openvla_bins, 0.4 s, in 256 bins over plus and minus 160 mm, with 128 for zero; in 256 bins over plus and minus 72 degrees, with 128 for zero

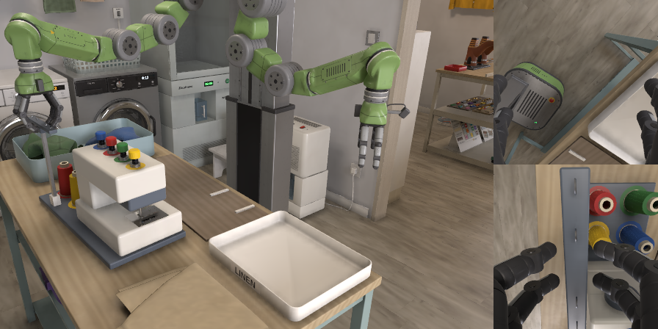R -583 -115 1200, -1 92 39, 71 -27 65, 35, tips 18 -26 146, 18 25 146, -18 25 146, -18 -25 147. L 335 -31 1168, -2 92 39, -23 38 -90, 126, tips 18 74 147, 18 -74 147, -18 -74 147, -18 74 147. Base. Camera 1422, 1 -92 -39

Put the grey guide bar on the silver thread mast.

131 106 122 128 128 128 71 128 128 128 128 128 128 128 128 128 128 128 128 128 128 128 128 128 128 255 128 128 128 128 128 128 128 128 128 128 128 128 128 128 128
